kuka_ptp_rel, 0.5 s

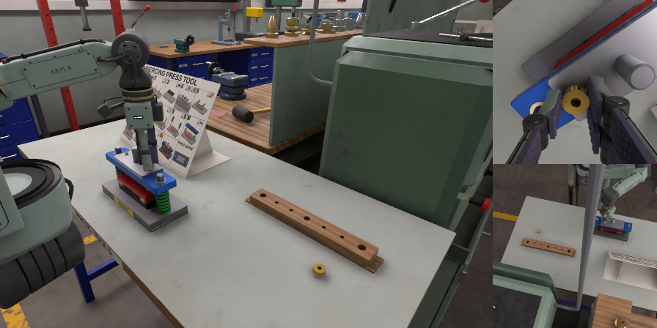R joints -98 106 62 124 -120 -103 2, 512 177 147, 0 0 -100, 58 82 -1, 23. Torso joints 611. Base. Camera 198 -429 485, 65 60 -47, 68 -73 2

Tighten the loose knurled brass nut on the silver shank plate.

PTP_REL {A1 0.06, A2 0.16, A3 0.13, A4 -0.15, A5 -0.16, A6 0.07, A7 59.04}
GRIP(0.0)
